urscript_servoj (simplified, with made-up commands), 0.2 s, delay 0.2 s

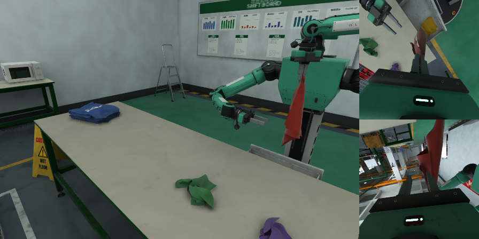R joints 45 47 -56 103 142 -50 -81, 534 -71 1048, -9 99 -7, -100 -9 1, 40. L joints 137 22 -108 103 133 -85 113, 469 41 1286, -1 1 -100, -67 74 1, 2. Torso joints 685. Base. Camera 1563 296 1459, -67 -64 -37, -69 72 0
right: servoj([0.7789, 0.8186, -0.9821, 1.7952, 2.4866, -0.8697, -1.4187])
right: rq_move(162)
left: servoj([2.3960, 0.3896, -1.8881, 1.7902, 2.3189, -1.4845, 1.9726])
left: rq_move(251)
set_torso([0.685])
set_base([0.000, 0.000, 0.0000])

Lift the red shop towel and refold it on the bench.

right: servoj([0.7825, 0.8082, -0.9930, 1.8235, 2.4599, -0.8036, -1.3863])
left: servoj([2.4424, 0.3762, -1.9491, 1.7962, 2.3549, -1.4405, 2.2085])
left: rq_move(254)
set_torso([0.686])
set_base([0.000, 0.000, 0.0002])
